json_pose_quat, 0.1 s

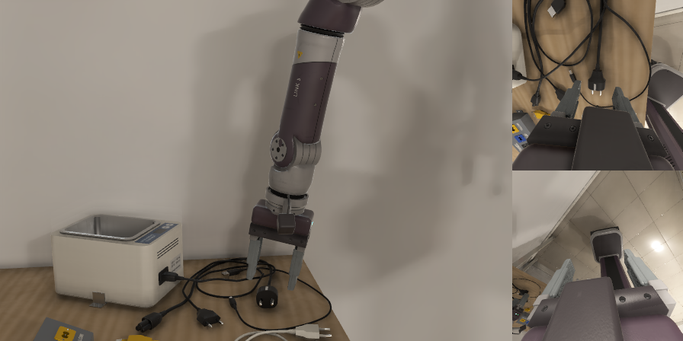R 408 66 262, 0 0 -100, 0 -100 0, 94. L 105 591 60, 0 17 -98, 23 -96 -17, 60. Camera -632 259 415, 88 43 -21, 44 -90 0
{"right": {"position": [0.408, 0.066, 0.262], "rotation": [0.002, 1.000, 0.000, -0.001], "gripper": 0.094}, "left": {"position": [0.105, 0.591, 0.060], "rotation": [0.087, -0.990, -0.115, -0.011], "gripper": 0.060}}

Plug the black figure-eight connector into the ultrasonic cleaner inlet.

{"right": {"rotation": [0.001, 1.000, 0.000, 0.000]}, "left": {"position": [0.106, 0.583, 0.104], "rotation": [0.084, -0.990, -0.115, -0.010]}}
